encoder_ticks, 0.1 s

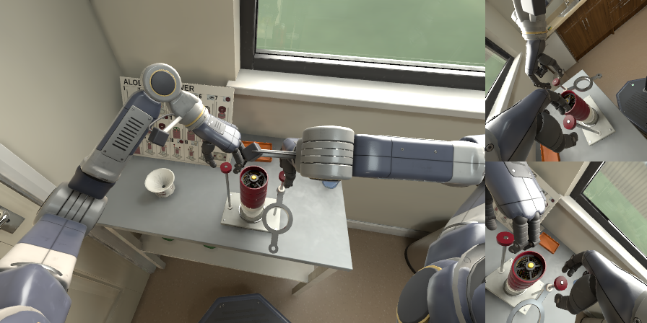R joints 45 86 -85 130 53 -98 90, 401 -141 252, 0 0 -100, 99 -17 0, 43, tips 15 18 124, 23 76 125, 6 76 125, -10 40 66, -22 39 60. L joints 18 62 -51 86 84 -99 -47, 439 8 253, 0 0 -100, 26 97 0, 44, tips 15 -18 124, 24 -77 125, 7 -76 125, -10 -40 66, -22 -39 60. Torso joints 609. Base. Head -5 52. Camera 109 -7 683, 62 -5 -79, -9 -100 0
2559,3029,1084,3528,2654,934,3072,43,15,18,124,23,76,125,6,76,125,-10,40,66,-22,39,60,2257,2750,1469,3024,3005,927,1508,44,15,-18,124,24,-77,125,7,-76,125,-10,-40,66,-22,-39,60,609,0,0,2048,1990,2635

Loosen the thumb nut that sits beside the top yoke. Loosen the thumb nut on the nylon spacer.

2559,3018,1063,3528,2633,941,3076,44,15,17,124,23,75,125,6,76,125,-10,40,66,-21,38,60,2261,2738,1463,3028,2997,931,1501,44,15,-18,124,24,-77,125,7,-77,125,-10,-40,66,-21,-39,60,609,0,0,2048,1990,2635
